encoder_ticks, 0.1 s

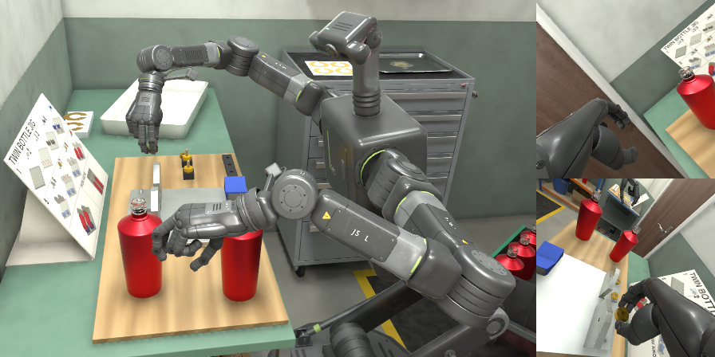R joints 124 43 -103 83 129 -65 -37, 556 -156 188, 0 0 -100, 30 95 0, 19, tips 15 28 124, 24 63 125, 6 62 125, -10 43 56, -22 41 51. L joints 119 89 -85 114 82 -52 20, 513 397 238, 42 -8 -91, -89 15 -42, 40, tips 15 -19 124, 24 -75 126, 7 -74 125, -10 -40 66, -21 -39 59. Torso joints 176. Base. Camera 536 1123 762, -19 -87 -46, -98 19 5
3462,2542,875,2993,3512,1305,1623,19,15,28,124,24,63,125,6,62,125,-10,43,56,-22,41,51,3403,3064,1081,3346,2977,1451,2277,40,15,-19,124,24,-75,126,7,-74,125,-10,-40,66,-21,-39,59,176,0,0,2048

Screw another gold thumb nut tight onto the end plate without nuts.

3392,2441,917,2844,3539,1250,1483,5,16,46,119,22,53,122,6,53,121,-10,42,56,-21,41,51,3403,3065,1082,3347,2979,1451,2276,40,15,-19,124,24,-75,125,7,-74,125,-10,-40,65,-21,-39,60,176,0,0,2048
